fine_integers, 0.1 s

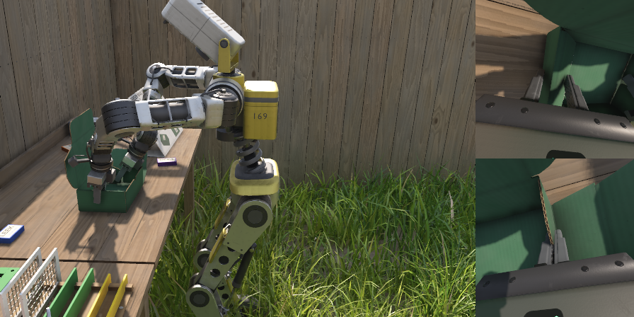R 458 -88 807, 56 -1 -83, -1 -100 0, 2. L 458 134 837, 19 -24 -95, -7 -97 24, 36. Base. Camera -32 1484 1483, 2 -94 -35, -100 -3 2
45847,-8752,80748,29989,-190,9235,234,45765,13441,83672,28821,-633,2935,3622,0,0,0

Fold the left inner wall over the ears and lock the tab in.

45856,-8608,80454,29947,-135,9444,16,46472,13575,81874,29950,-464,4965,3593,1,2,2
